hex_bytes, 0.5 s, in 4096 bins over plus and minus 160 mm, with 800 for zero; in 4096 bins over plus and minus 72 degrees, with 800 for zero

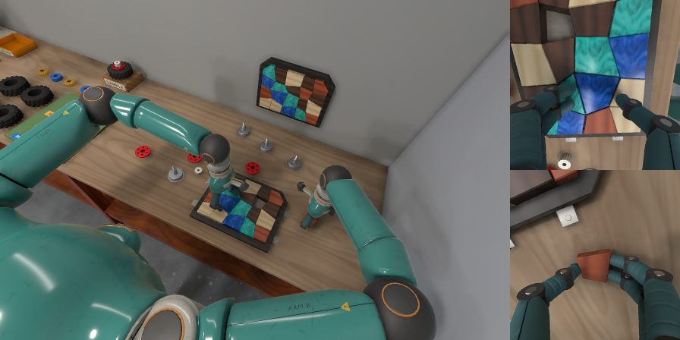R 229 708 321, 0 100 1, 66 -1 75, 34, tips 0 -26 145, 12 26 146, -12 23 146. L -40 684 371, 10 99 -3, -50 2 -87, 55, tips 0 36 146, 12 -35 147, -12 -35 147. Base. Camera 1610, 6 81 58, 100 -7 0

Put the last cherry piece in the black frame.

7FF7FB774800800800D9480080E8008007EE7FD8007EC7FC80880A780800800800919800800800800800800800800800800800800
